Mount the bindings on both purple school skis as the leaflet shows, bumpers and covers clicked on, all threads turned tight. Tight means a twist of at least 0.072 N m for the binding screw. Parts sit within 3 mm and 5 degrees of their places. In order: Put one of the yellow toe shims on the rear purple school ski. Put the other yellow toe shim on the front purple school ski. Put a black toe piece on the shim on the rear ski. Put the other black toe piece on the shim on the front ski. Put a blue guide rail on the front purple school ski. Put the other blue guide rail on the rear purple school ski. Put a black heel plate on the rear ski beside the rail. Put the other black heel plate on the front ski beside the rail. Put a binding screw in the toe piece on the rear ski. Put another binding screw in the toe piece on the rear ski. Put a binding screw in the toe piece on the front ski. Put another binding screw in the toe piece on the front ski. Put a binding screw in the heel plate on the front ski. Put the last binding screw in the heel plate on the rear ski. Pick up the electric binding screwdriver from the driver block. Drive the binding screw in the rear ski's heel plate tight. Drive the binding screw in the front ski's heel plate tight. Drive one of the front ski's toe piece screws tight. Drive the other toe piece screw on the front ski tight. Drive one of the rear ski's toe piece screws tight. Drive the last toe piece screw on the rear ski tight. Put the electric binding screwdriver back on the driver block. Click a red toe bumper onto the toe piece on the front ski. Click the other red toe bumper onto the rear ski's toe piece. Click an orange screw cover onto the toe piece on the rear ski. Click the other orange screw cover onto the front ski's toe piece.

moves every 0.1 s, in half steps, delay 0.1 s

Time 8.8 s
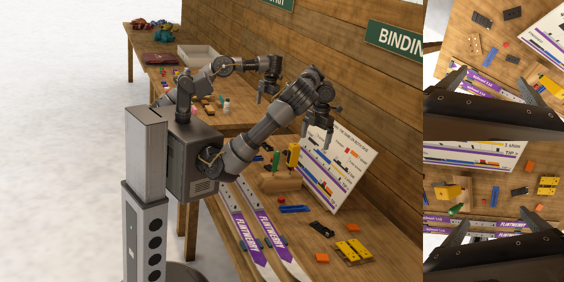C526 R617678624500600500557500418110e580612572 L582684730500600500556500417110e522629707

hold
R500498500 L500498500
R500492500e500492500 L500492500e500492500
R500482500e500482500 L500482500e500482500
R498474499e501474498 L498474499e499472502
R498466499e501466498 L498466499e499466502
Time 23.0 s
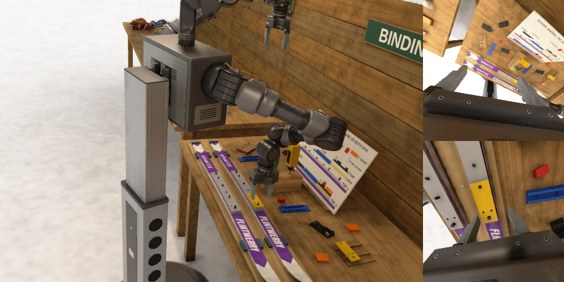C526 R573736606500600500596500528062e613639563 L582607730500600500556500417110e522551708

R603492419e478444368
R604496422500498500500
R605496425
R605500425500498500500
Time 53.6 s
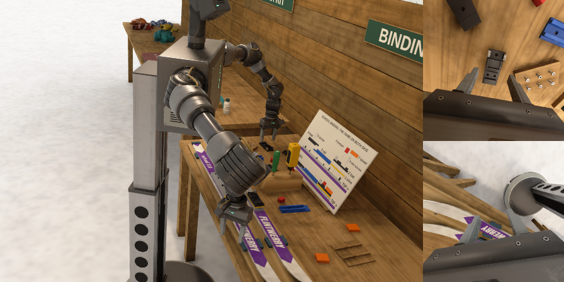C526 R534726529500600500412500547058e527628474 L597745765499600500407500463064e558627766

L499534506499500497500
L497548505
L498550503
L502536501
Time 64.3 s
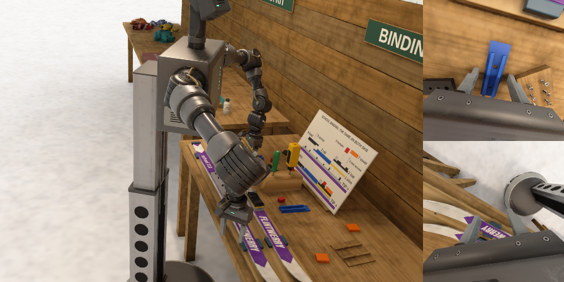C526 R534726529500600500412500547058e527628474 L572755727500600500473500596062e560635763

hold
hold
hold
L500500500500500500470
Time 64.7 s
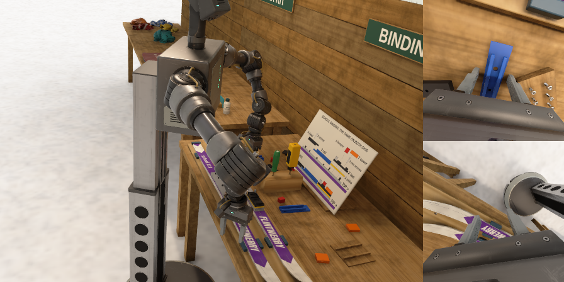C526 R534726529500600500412500547058e527628474 L572756726500600500472500596062e560636762

hold
hold
hold
hold
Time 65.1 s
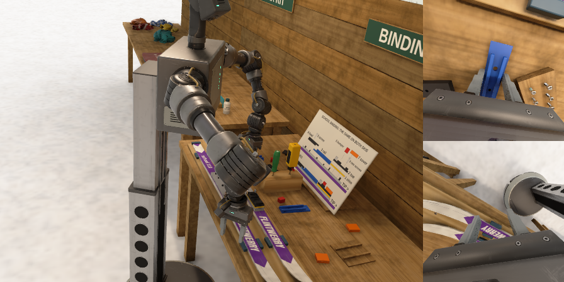C526 R534726529500600500412500547058e527628474 L572756726500600500472500596039e560636762

hold
L500500500500500500492
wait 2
L500484500500502500500
L500466493
L496450467500508500500
L490446438500514500500
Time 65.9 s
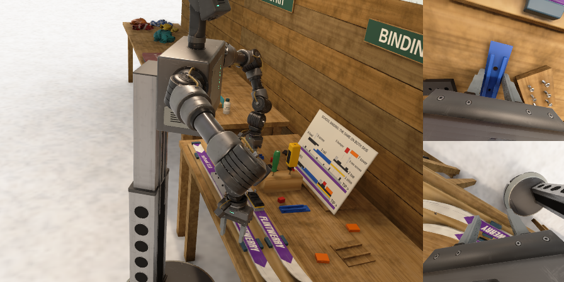C526 R534726529500600500412500547058e527628474 L572753726500600500473500596039e559634763

L480446407500524500500
L471450388502532501500
L463460378502538501500e585522422
L458468375500544500500e598528397
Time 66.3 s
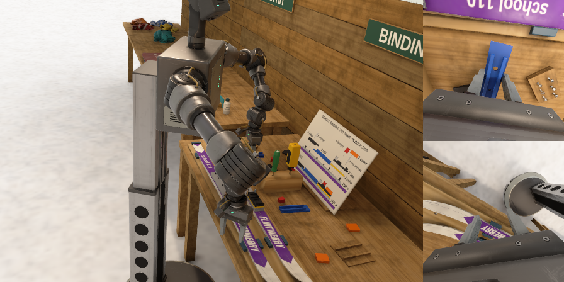C526 R534726529500600500412500547058e527628474 L567741706500600500492500600039e571635754

L451474374500552500500
L448480376500560500500
L447484378502566501500
L442490378501570503500
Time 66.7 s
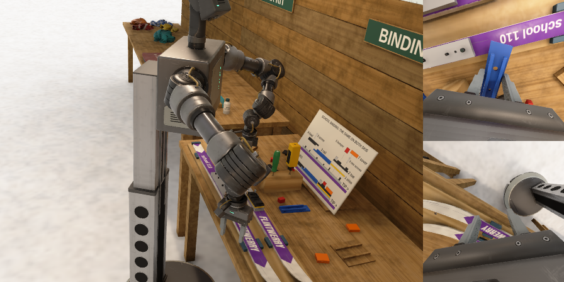C526 R534726529500600500412500547058e527628475 L557736681500600500529500596039e590643724

L439494376500574500500e550538274
L436498376500576500500e526520260
L435502378500578500500e499508265
L435506383500574500500e475498286
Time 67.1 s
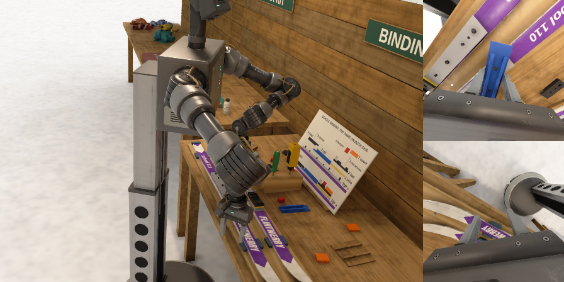C526 R534726529500600500412500547058e527628475 L546735659500600500569500573039e596648689

L441512396500564500500e462496324
L450516415500550500500e459502373
L467522446499532502500e469514438
L483524474499514502500
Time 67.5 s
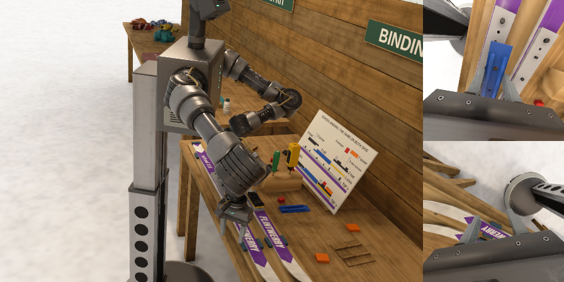C526 R534726529500600500412500547058e527628475 L533738636500600501595499532039e588649650

L495518492
hold
hold
L500500500500502500500
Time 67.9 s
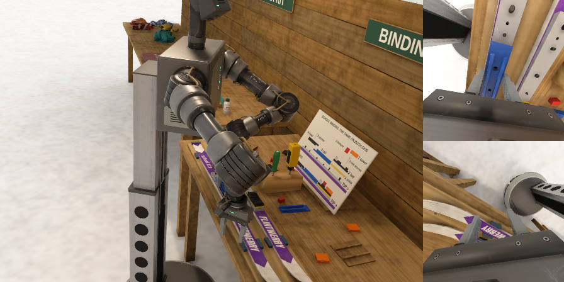C526 R534726529500600500412500547058e527628474 L532741634500600500596500529039e587651650

hold
L499500502
hold
hold
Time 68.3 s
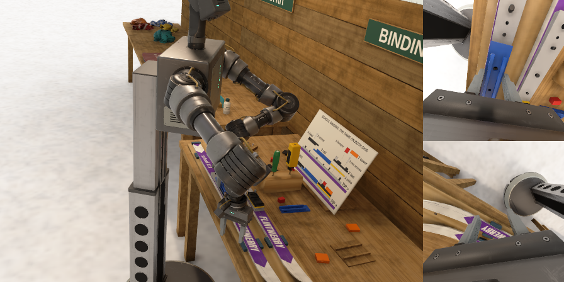C526 R534726529500600500412500547058e527628474 L532741634500600501596500528039e587651650

L500500500
hold
L501506498
L500510500
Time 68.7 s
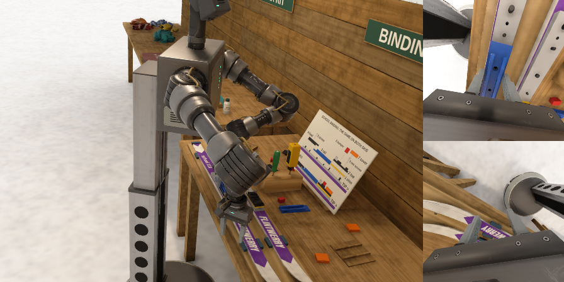C526 R534726529500600500412500547058e527628474 L532741634500600501596500528039e587651650

L500512500
L499512502
hold
L500504500
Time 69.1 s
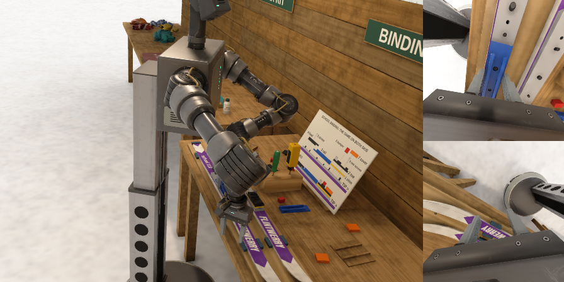C526 R534726529500600500412500547058e527628474 L532744634500600500596500528039e587653651

hold
hold
L500500500498500499517
hold
hold
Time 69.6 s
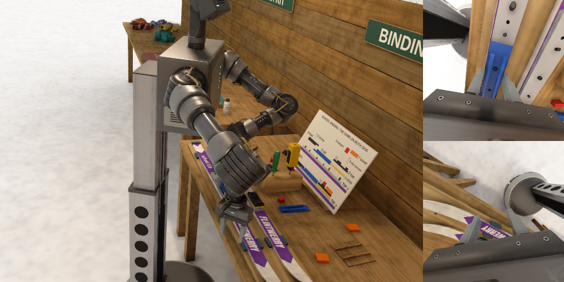C526 R534726529500600500412500547058e527628474 L532744634500600500596500528040e587653651

L500502500
hold
hold
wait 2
L500482500500498500500
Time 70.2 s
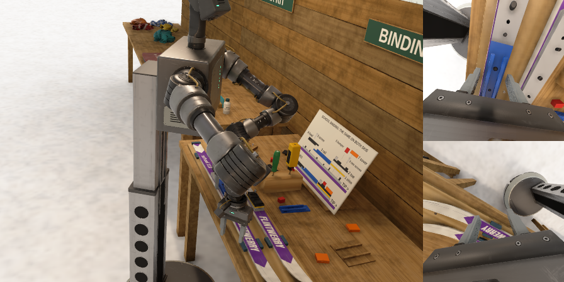C526 R534726529500600500412500547058e527628474 L532744634500600500596500528056e587654651

L505466499500496500506
L529454489500486500500
L560456484500474500500
L595464477502458501500
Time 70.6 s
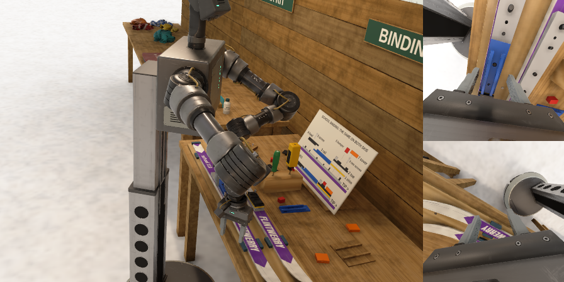C526 R534726529500600500412500547058e527628474 L536737632500600500594500534062e591645652

L619476475500446500500
L633488472500434500500
L636500474500426500500e527466569
L634510474500420500500e517480554
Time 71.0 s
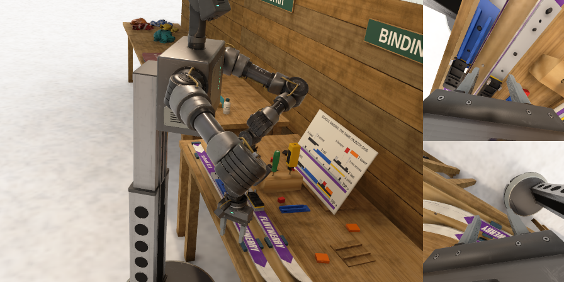C526 R534726529500600500412500547058e527628474 L560733627500600500573500568062e599636667

L636516474499416497500e509494540
L632524473499416497500e502508524
L630530477500418500500e497516510
L623536480500424500500e492524493
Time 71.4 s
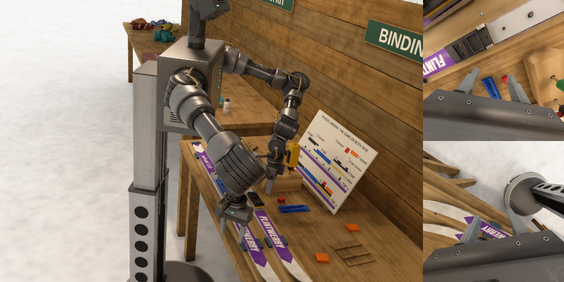C526 R534726529500600500412500547058e527628474 L587736622500600500522500597062e600636672

L611538482499436497500e489528480
L583538486499454497500
L553532489499472497500
L524518495501488498500
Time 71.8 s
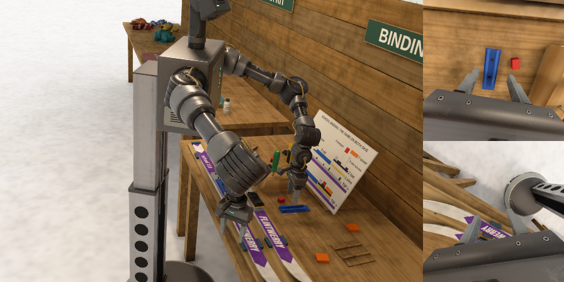C526 R534726529500600500412500547058e527628474 L608744619499600500482500598062e597641668

L506506497
hold
L500500500498500499500
L499500502
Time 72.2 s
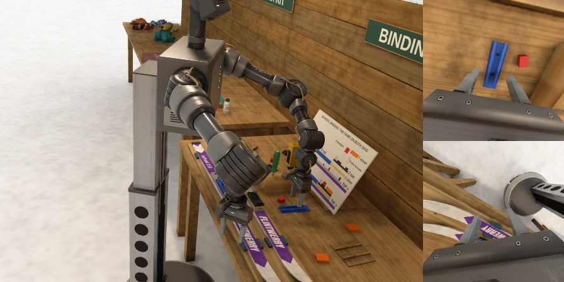C526 R534726529500600500412500547058e527628474 L610745618500600500479500598062e597642667

hold
hold
L500522500
L501544503
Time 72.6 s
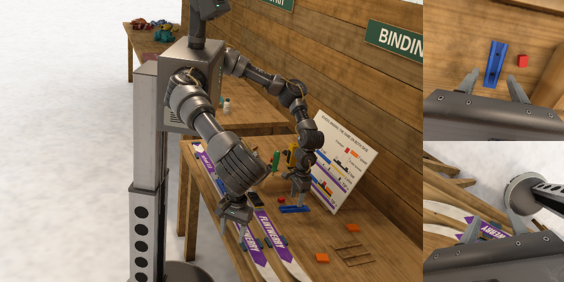C526 R534726529500600500412500547058e527628474 L610745618500600500479500598062e597643667

L499556502
L502546501
L499528502
hold
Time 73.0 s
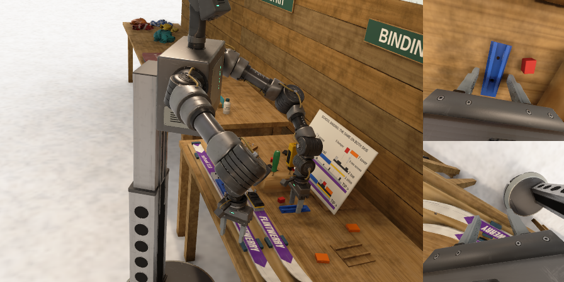C526 R534726529500600500412500547058e527628474 L610755619500600500479500598062e594648665

hold
hold
hold
L500500500500500500470
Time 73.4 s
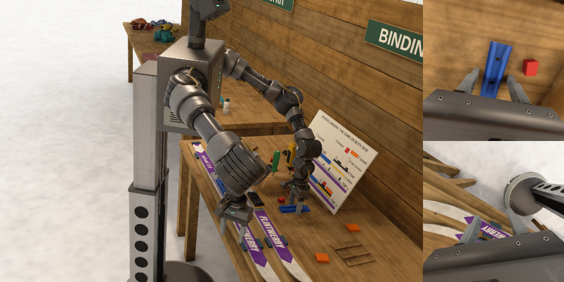C526 R534726529500600500412500547058e527628474 L610756619500600500479500598062e594649665

hold
hold
hold
hold
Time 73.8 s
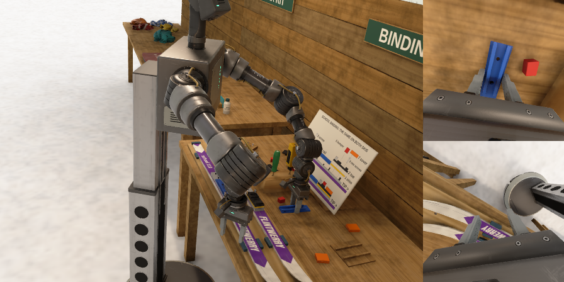C526 R534726529500600500412500547058e527628474 L610756619500600500479500598039e594649665

hold
L500498500500500500492
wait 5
L500484500500498500500
L495464501500492500500
L479438504500476500500
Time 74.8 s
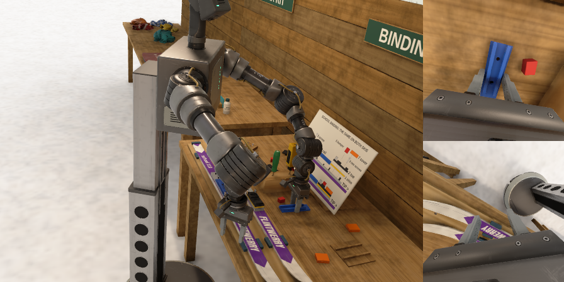C526 R534726529500600500412500547058e527628474 L609753619500600500476500597039e595647666

L455420509502458501500
L432416518502440501500e519470555
L415422526500426500500e515476553
L404434534500416500500e514468539
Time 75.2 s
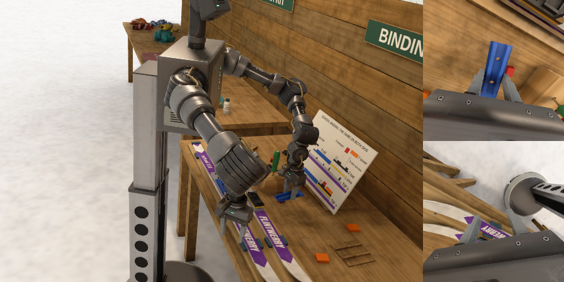C526 R534726529500600500412500547058e527628474 L597736622501600500441501581039e599641677

L400448539501414503500e515458523
L397464544501412503500e513458510
L395478547501412503500e507470500
L392496550502414501500e501496491
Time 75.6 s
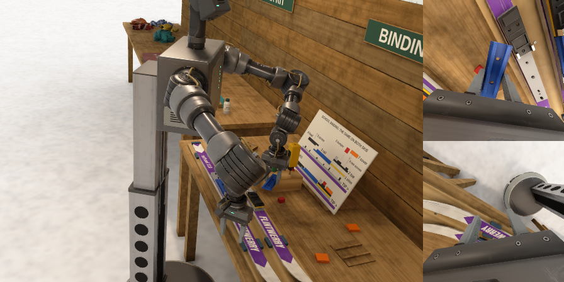C526 R534726529500600500412500547058e527628474 L577728630501600499405501533039e601634680

L393514551502416501500e493526491
L407538547501426503500
L427554538501438503500
L456558523502460501500
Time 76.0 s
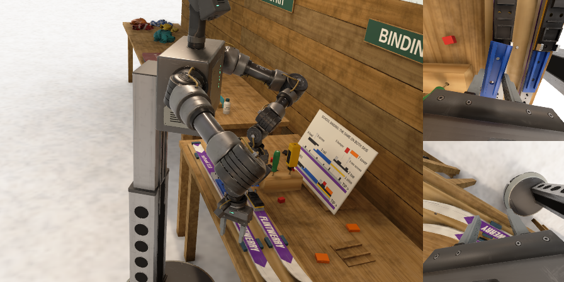C526 R534726529500600500412500547058e527628474 L560733639500600500401500486039e600639679

L482546510500478500500
L496526502
hold
hold
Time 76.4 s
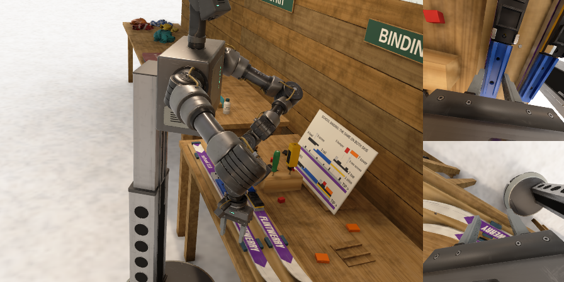C526 R534726529500600500412500547058e527628474 L556741641500600500404500472039e596649681

hold
L500500500
hold
L502504501
L502508501
L500510500
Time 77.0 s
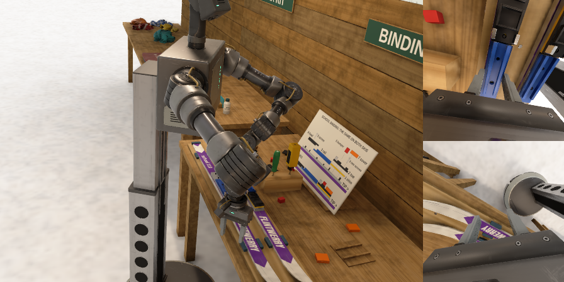C526 R534726529500600500412500547058e527628474 L556742641500600500404500472039e596650682

L500510500
L500510500
hold
L499502502
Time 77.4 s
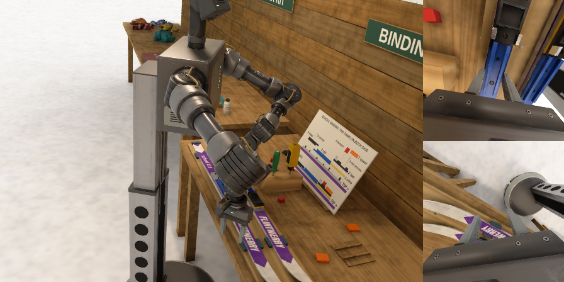C526 R534726529500600500412500547058e527628474 L556744641500600500404500472039e595651682

hold
hold
L500500500502500501517
hold
hold
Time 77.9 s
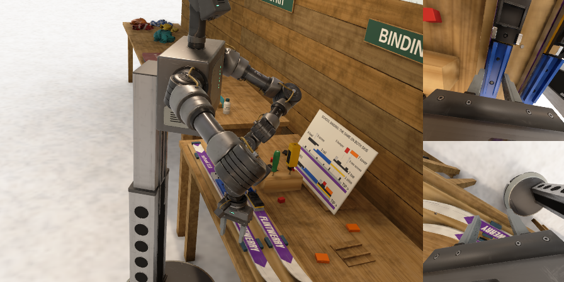C526 R534726529500600500412500547058e527628474 L556744641500600500404500472044e595651682

hold
hold
hold
L500486500
L500470504500502500506
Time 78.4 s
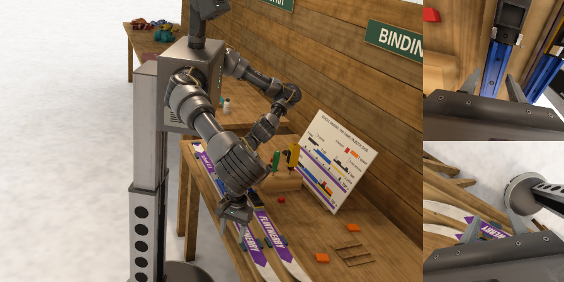C526 R534726529500600500412500547058e527628474 L556743641500600500404500472056e595651682

L501464526498508499500
L505468551500516500500
L515474585500528500500e512466586
L528478610500538500500
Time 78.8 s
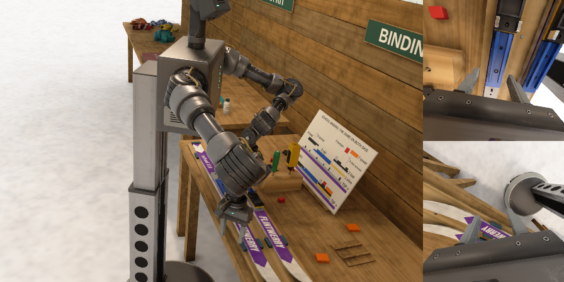C526 R534726529500600500412500547058e527628474 L558736650500600500401500483062e598645691

L539484623500546500500
L548488623499552502500
L556494621499560502500
L563498618500564500500e441452651
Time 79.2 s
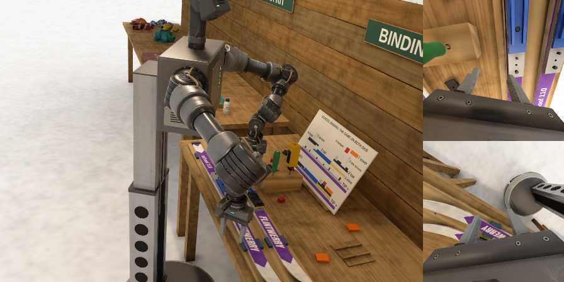C526 R534726529500600500412500547058e527628474 L567734675500600500402500518062e592637724

L567502614500570500500e437452630
L574504611500576500500e436458609
L576508607500580500500e443464585
L581508606498582499500e452464565
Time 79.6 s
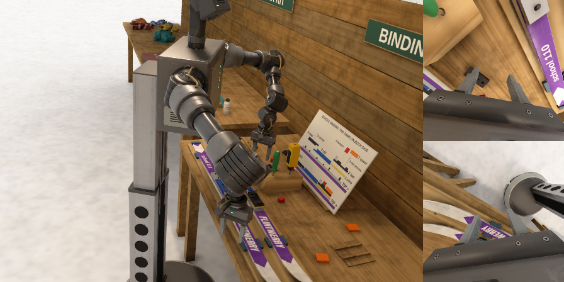C526 R534726529500600500412500547058e527628474 L582735698500600500423500564062e580628747

L582510604498586499500e456480551
L584512601498586499500e465494535
L587514600500586500500
L591516598501586498500
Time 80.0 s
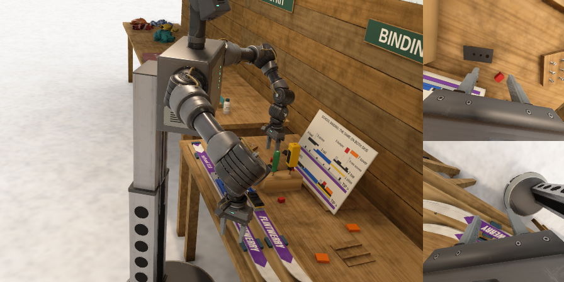C526 R534726529500600500412500547058e527628474 L599737719499600500472500596062e573625755

L595518595501584498500e504508493
L594520593501580498500e517516480
L587522584500572500500e530518464
L584522575501562498500e536524454
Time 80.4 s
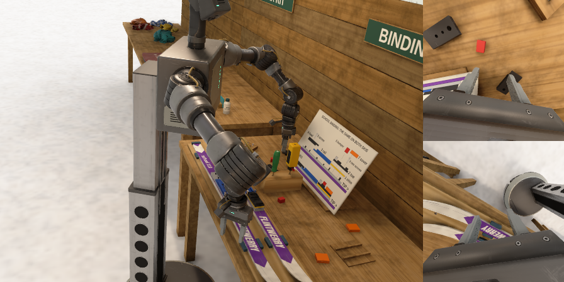C526 R534726529500600500412500547058e527628474 L618741738499600500527500596062e577627751

L565522555501544498500e530534457
L542520534501528498500
L519514516
L507504504501506498500
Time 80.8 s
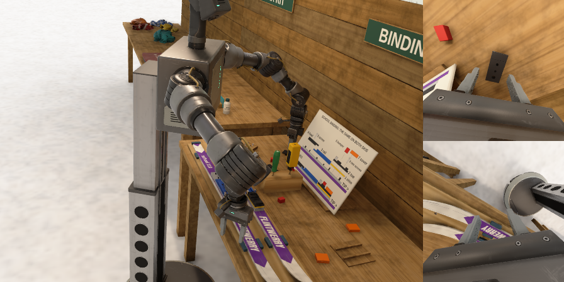C526 R534726529500600500412500547058e527628474 L628745746500600500548500588062e582633743

hold
L498500499500500500500
hold
hold
L498522503
